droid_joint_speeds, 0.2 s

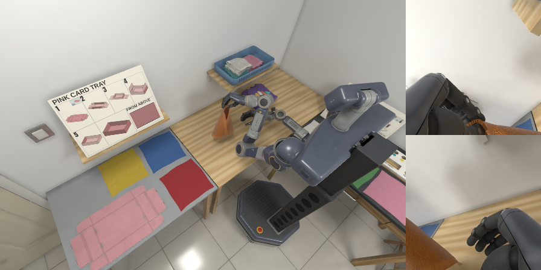R joints 59 4 -66 96 64 -46 11, 489 3 146, 5 93 -37, 100 -4 5, 35, tips 15 22 124, 21 72 125, 4 72 125, -12 72 122, -28 74 109. L joints -6 47 -25 112 -39 -109 4, 522 175 372, 33 50 -80, -90 -9 -43, 0, tips 15 -37 125, 21 -51 126, 4 -50 126, -13 -47 122, -27 -49 110. Torso joints 584. Base. Camera -64 766 1225, 47 -35 -81, -57 -82 2

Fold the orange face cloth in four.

[0.00, 0.00, 0.00, 0.00, 0.00, 0.00, 0.00, 0.64, 0.000, 0.000, 0.000, 0.000, 0.000, 0.000, 0.000, 0.000, 0.000, 0.000, 0.000, 0.000, 0.000, 0.000, 0.000, 0.08, 0.18, 0.17, -0.28, 0.33, -0.07, -0.35, 1.00, 0.000, 0.000, 0.000, 0.000, 0.000, 0.000, 0.000, 0.000, 0.000, 0.000, 0.000, 0.000, 0.000, 0.000, 0.000, 0.000, 0.000, 0.000, 0.00]
